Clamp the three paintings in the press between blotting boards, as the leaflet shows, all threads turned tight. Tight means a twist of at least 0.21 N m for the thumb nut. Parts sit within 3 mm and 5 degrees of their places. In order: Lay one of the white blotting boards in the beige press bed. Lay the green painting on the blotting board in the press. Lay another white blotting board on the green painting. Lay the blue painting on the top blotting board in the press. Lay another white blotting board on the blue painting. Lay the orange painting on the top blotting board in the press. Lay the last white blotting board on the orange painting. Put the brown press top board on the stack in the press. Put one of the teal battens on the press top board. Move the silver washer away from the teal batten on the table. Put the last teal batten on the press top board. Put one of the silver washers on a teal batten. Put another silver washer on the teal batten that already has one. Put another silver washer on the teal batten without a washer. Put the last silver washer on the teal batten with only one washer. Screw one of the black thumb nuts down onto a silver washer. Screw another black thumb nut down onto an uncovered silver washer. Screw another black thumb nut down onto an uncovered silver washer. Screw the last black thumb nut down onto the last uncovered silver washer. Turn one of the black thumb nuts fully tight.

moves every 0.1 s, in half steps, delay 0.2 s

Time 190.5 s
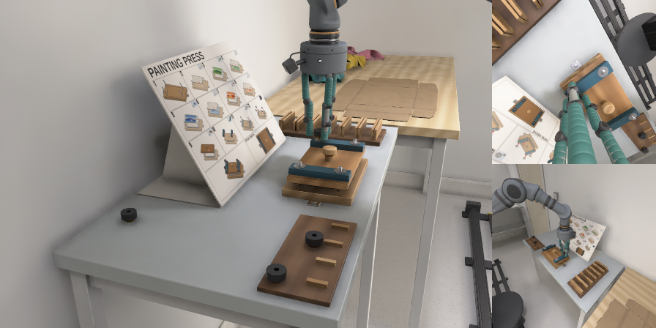C522 R542585505500600499598500480034e573485462

R500500500500382500500
R500500500500382500500
R500500500500382500500
R500500500500382500500
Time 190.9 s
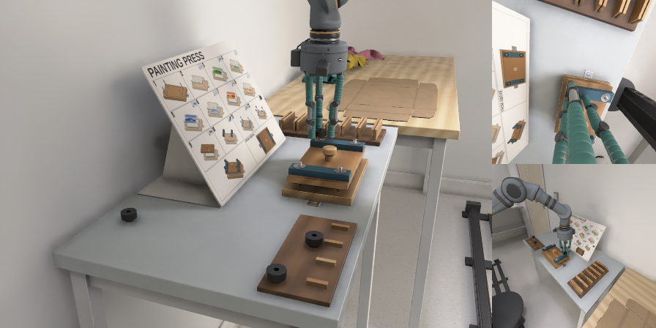C522 R542585505499600499571501571034e575484464

R500500500500382500500
R500500500500382500500
R500500500500382500500
R500500500500382500500
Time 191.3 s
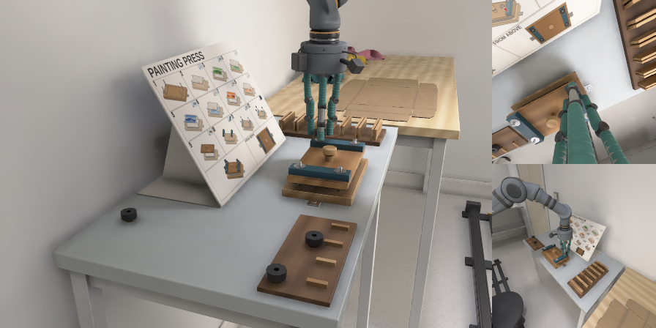C522 R542585505499600499502501600034e576484465

R500500500500382500500
R500500500500382500500
R500500500500382500500
R500500500500382500500
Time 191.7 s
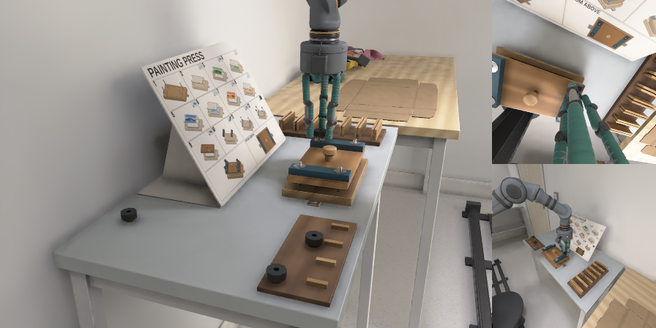C522 R542585505499600499418500557034e578485466

R500500500500390500500
R500500500500430500500
hold
hold
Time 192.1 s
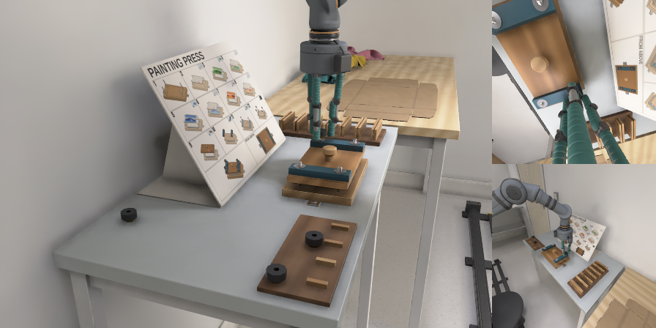C522 R542585505500600499401499486034e579485467

hold
R500500500500548500466
R500500500500598500500
R500500500500618500500
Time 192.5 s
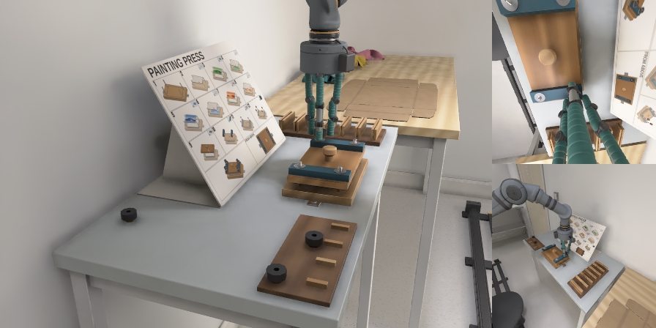C522 R542585505500600499402499479034e579485467

R500500500500618500500
R500500500500618502500
R500500500500620500500
R500500502498620500500
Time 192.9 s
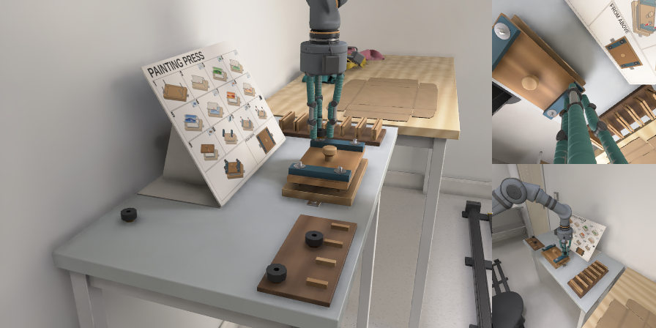C522 R542585505499600499420500560027e578484466

R500500502498614500500
R500500502500586500500
R500500500500556500500
R500500500500542500500
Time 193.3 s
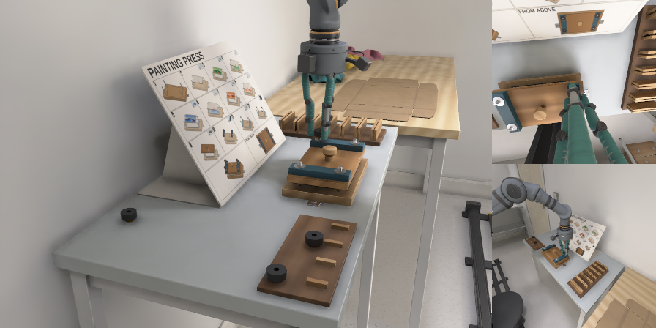C522 R542585505499600499491501600026e576484465

R500500502500538500500
R502500502500538500500
R502500502500544500500
R502500500500572500500
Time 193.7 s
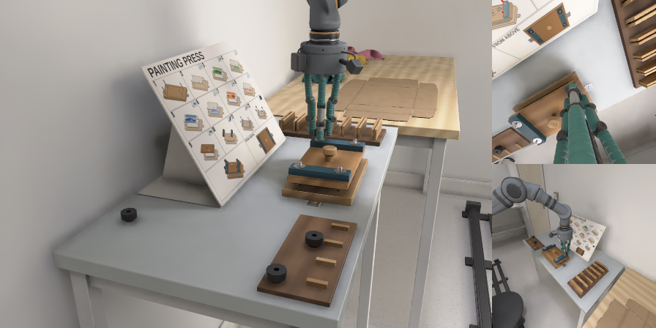C522 R542585505499600499523501597026e576484465

R502500500500596500500
R502500500500582500500
R502500500500556502500
R502500500500542502500
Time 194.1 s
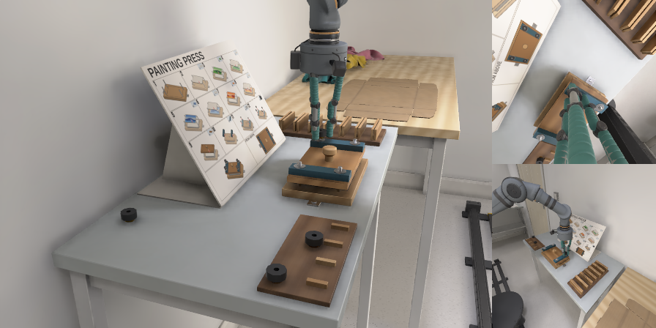C522 R542585505499600499571501571026e575484464

R502500500500540500500
R502500500500540500500
R502500500500544500500
R502500500498570500500
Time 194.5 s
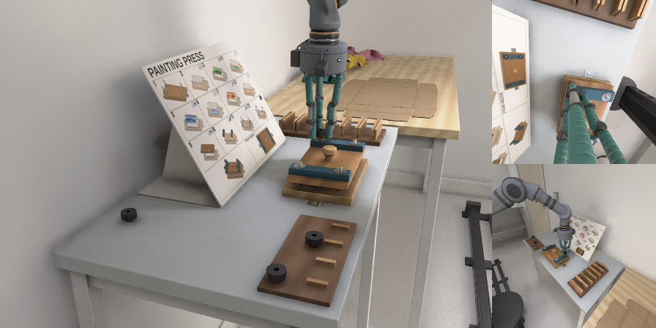C522 R542585505499600500589501545026e574485463

R502500500498600500500
R502500500500616500500
R502500500500618500500
R502500500500618500500
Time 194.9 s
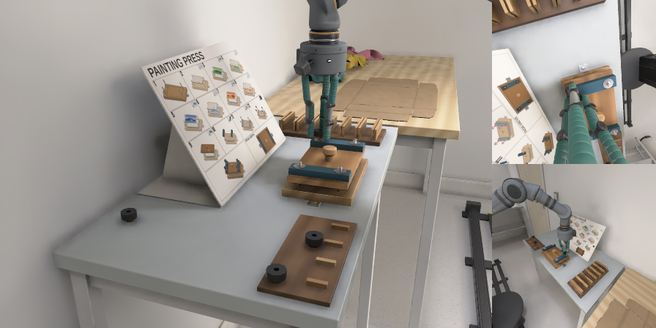C522 R542585506499600499599501487026e573485462

R502500500500614500500
R502500500500586502500
R502500498500556502500
R500500498500542500500
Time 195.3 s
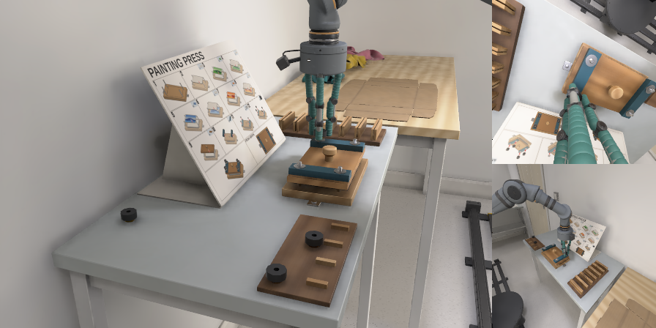C522 R542585506499600500557500418026e572487461

R500500498500540500500
R500500498500538500500
R500500500500544500500
R500500500498572500500
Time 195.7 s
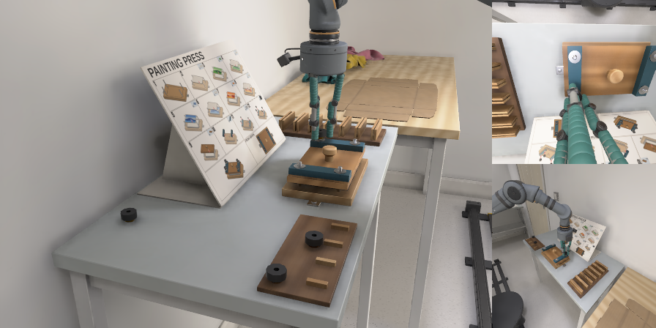C522 R542585506499600500528500404026e572487460

R500500500500600500500e500500500
R500500498500614500500
R500500500498618502500
R500500500500618500500
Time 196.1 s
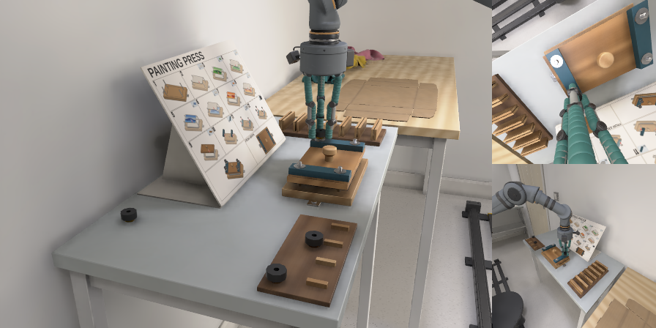C522 R542585506499600500470499405026e572488460

R500500500500610500500
R500500500500570502500
R500500500500526500500
hold
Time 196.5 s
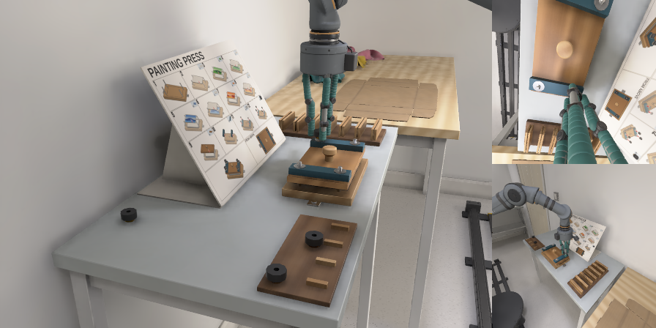C522 R542585505499600499410499456026e571490458

hold
R500500500500452500510
R500500500500402500507
R498500500500382502500
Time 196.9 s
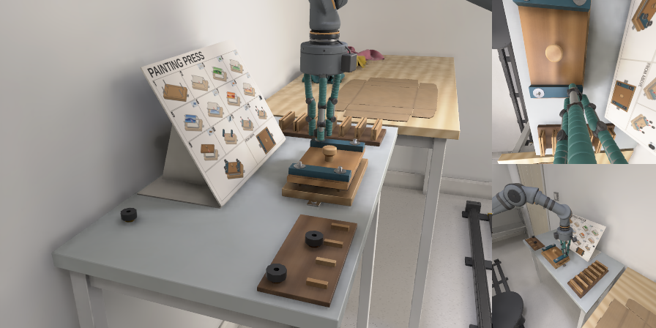C522 R542585505499600499409499458026e571490459

R500498502500382502500
R500500500500382500500
R500500500502382500500
R500500500502380500500
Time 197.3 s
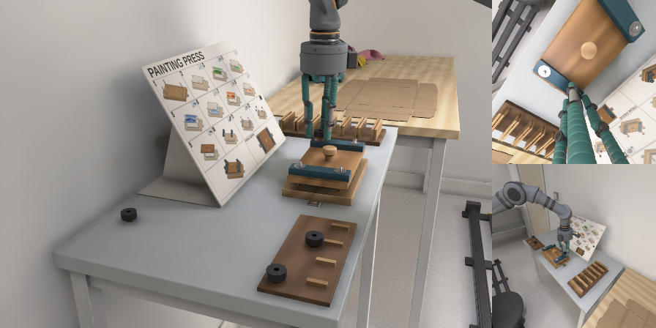C522 R542585506499600499473499404034e572488460

R500498500500382500500
R500500500500382500500
R500502500500382500500
R500500500500382500500
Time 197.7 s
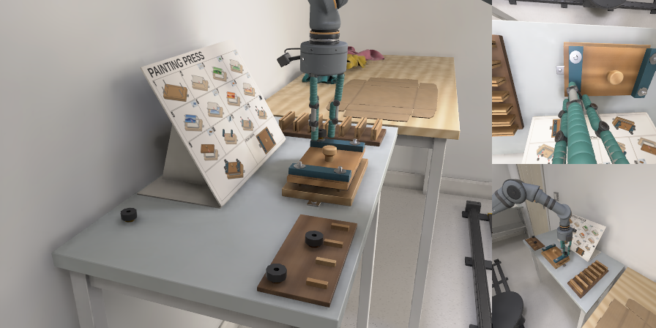C522 R542585506499600499557500417034e573486462

R500500500500382500500
R500500500500382500500
R500500500500382500500
R500500500500382500500
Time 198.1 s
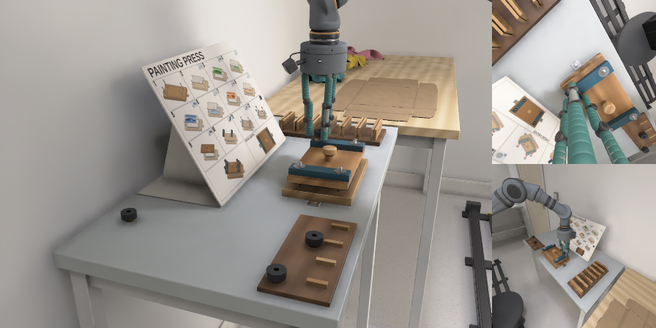C522 R542585505499600500600501491034e574485463

R500500500500382500500
R500500500500382500500
R500500500500380500500
R500500500500380500500
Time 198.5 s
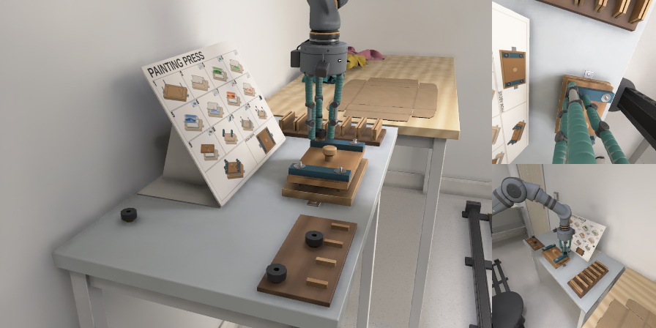C522 R542585506499600500571501570034e576484464

R500500500500382500500
R500500500500382500500
R500500500500382500500
R500500500500382500500
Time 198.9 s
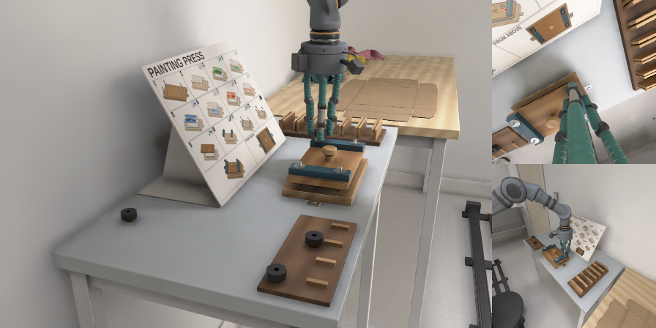C522 R542585506499600499491500600034e577484466

R500500500500382500500
R500500500500382500500
R500500500502382500500
R500500500502382500500
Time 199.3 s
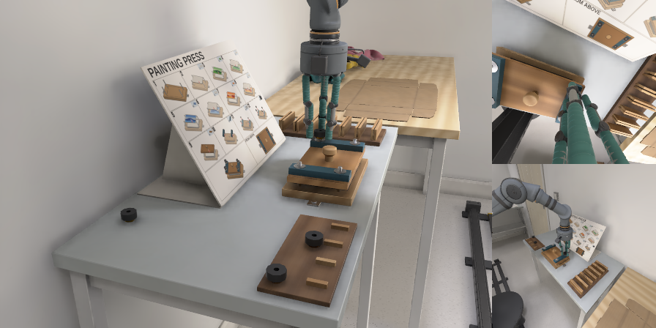C522 R542585505499600499418500557034e578485467

R500500500500390500500
R500500500500430500500
R500500500500474500500
hold
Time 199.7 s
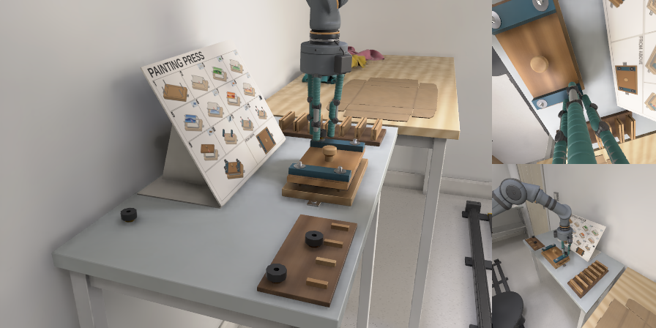C522 R542585506499600499402499479034e579486467

hold
R500500500500550500466
R500500500500598500500
R500500500500616500500
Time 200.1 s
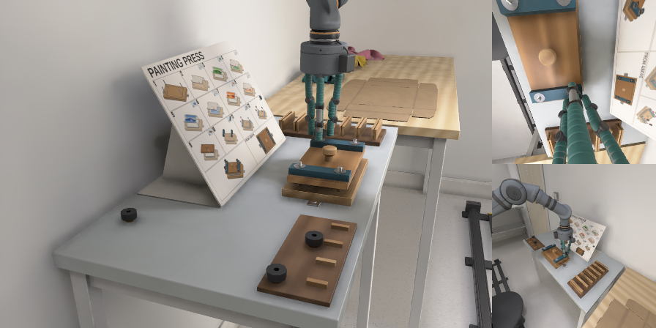C522 R542585505499600499402499478034e579485467

R500500500500618500500
R498500500500618500500
R500500500500612500500
R500500502500586500500
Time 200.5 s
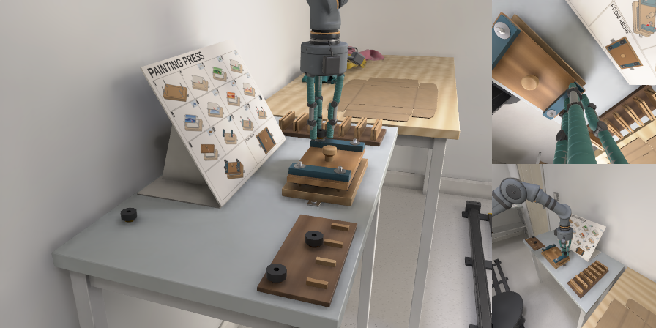C522 R542585505499600499420500559027e578485466

R500500502500558500500
R500500502500542502500
R500500502500540502500
R500500502500540500500
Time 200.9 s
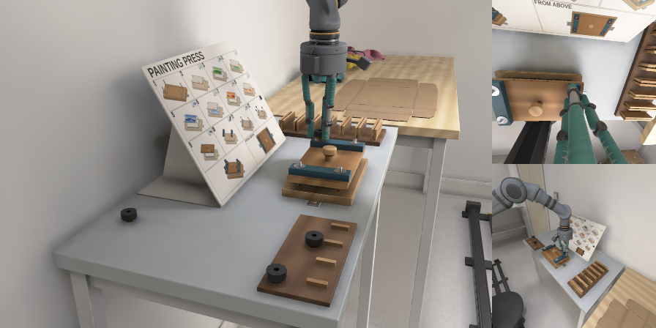C522 R542585505499600500465500594026e577484466

R500500502500544500500
R500500502500570502500
R500500502500600502500
R500500502498616502500
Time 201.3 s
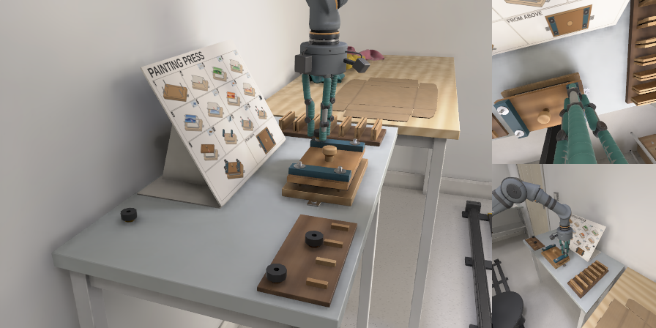C522 R542585505499600500497500600026e576484465

R500500500498618502500
R502500500500618502500
R502500500500618500500
R502500500500618500500
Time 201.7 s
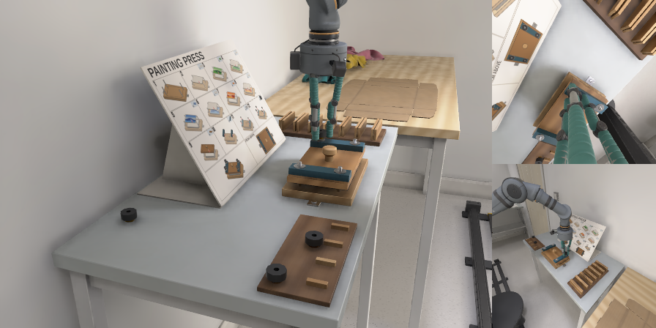C522 R542585505499600499573501569026e575485464

R502500500500618500500
R502500500500620500500
R502500500500620502500
R502500500500618502500
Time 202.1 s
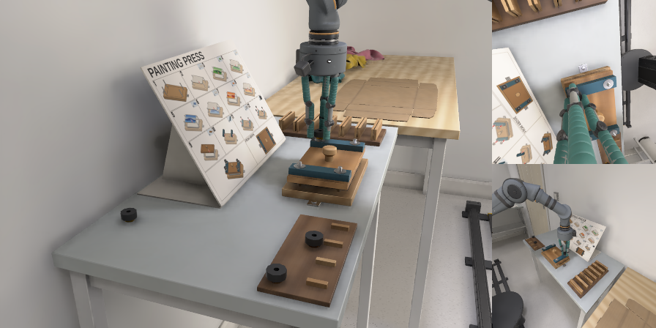C522 R542585506499600499599500488026e573486462

R500500498500618500500
R500500498500618500500
R500500498500618500500
R500500498498618502500
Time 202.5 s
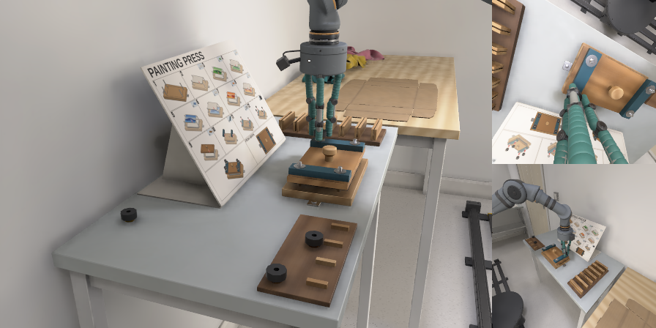C522 R542585506499600499554500416026e572487461

R500500500498618502500
R500500500500618500500
R500500500500618500500
R500500500500618500500
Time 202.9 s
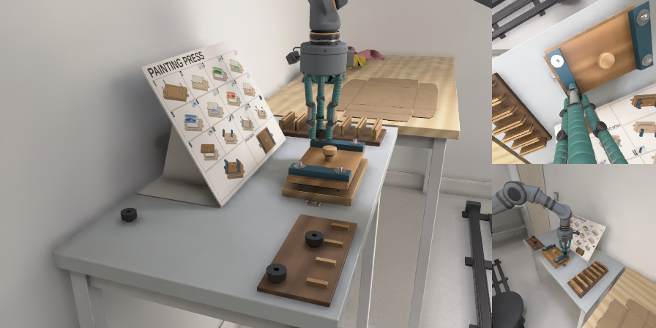C522 R542585506499600499471499404026e571489459

R500500500500610500500
R500500500500570500500
R500500500500526500500
hold
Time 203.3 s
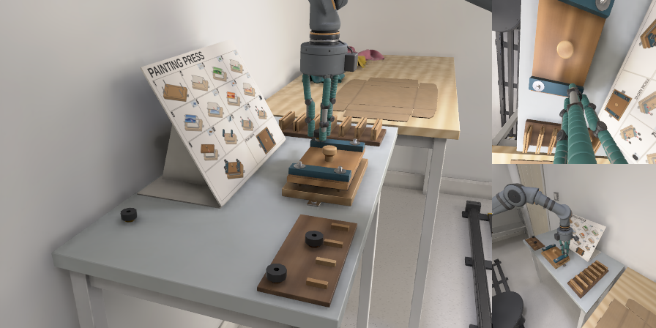C522 R542585505499600499410499456026e571491458

hold
R500500500500452500510
R498500500500402500507
R498500500500382500500
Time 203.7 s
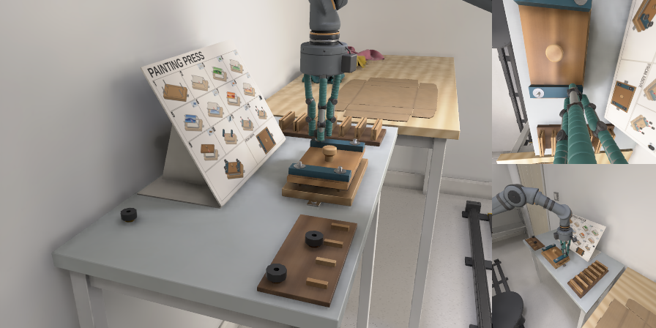C522 R542585505499600499410499457026e571490458

R500500502500382500500
R500500500500382500500
R500500500500382502500
R500500500500382502500
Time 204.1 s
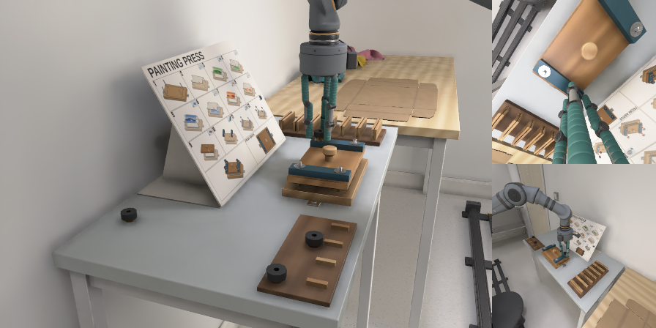C522 R542585506499600499473499404034e571488460

R502500500500382500500
R500500500500382500500
R500500500500382500500
R500500500500382500500
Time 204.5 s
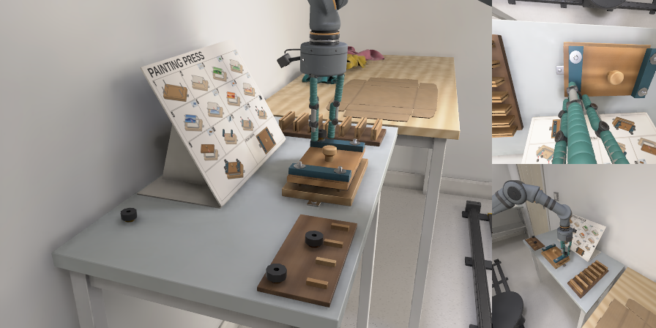C522 R542585505499600499557500418034e573487461

R500500500500382500500
R500500500500382502500
R500500500500382502500
R500500500500382500500
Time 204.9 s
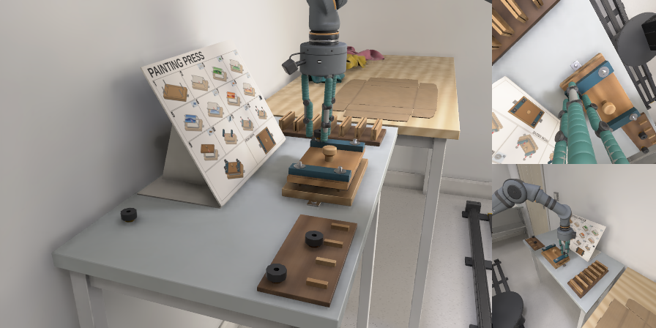C522 R542585505500600499600500491034e574485463

R500500500500382500500
R500500500500382500500
R500500500500382500500
R500500500500382500500
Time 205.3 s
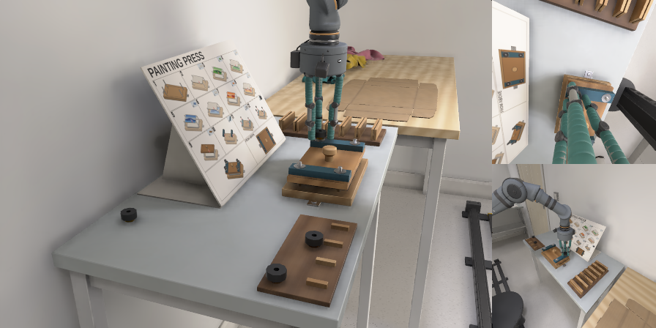C522 R542585505499600499571501571034e575485464

R500500500500382500500
R500500500500382500500
R500500500500382500500
R500500500500382500500
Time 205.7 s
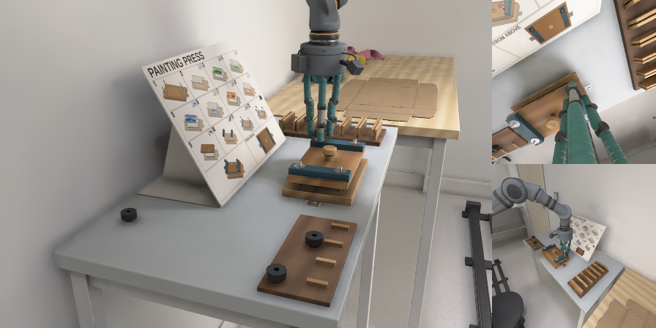C522 R542585505499600499491501600034e577485465

R500500500500382500500
R500500500500382500500
R500500500500382500500
R500500500500382500500
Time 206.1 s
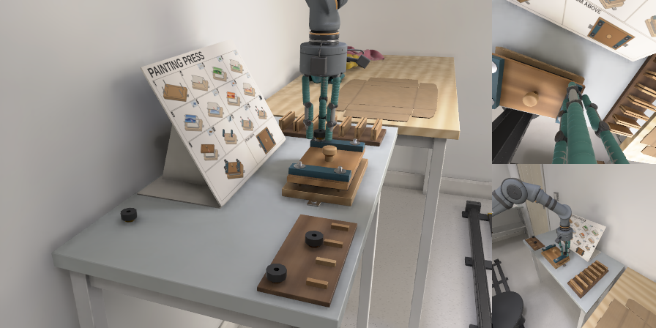C522 R542585505499600499418500557034e578485466

R500500500500390502500
R500500500500430502500
R500500500500474500500
R500500500
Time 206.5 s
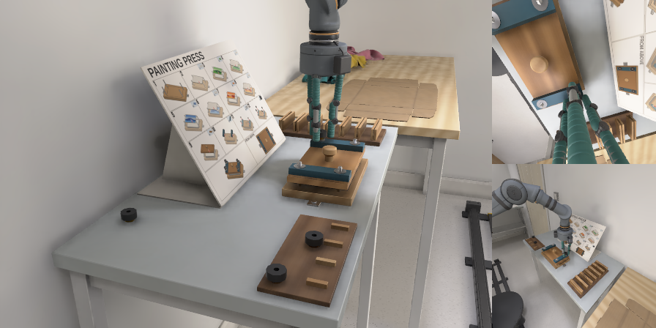C522 R542585505499600499402499479034e579486467

hold
hold
hold
hold
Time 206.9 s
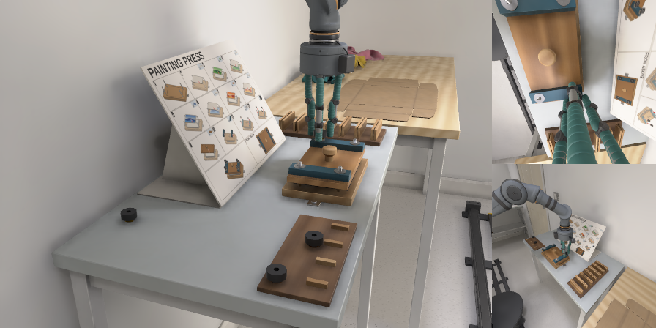C522 R542585505499600499403499475034e579486467

R500500500
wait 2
R500500500500548500466
R500500500500598500500
R500500500500618500500
R500500500500618500500
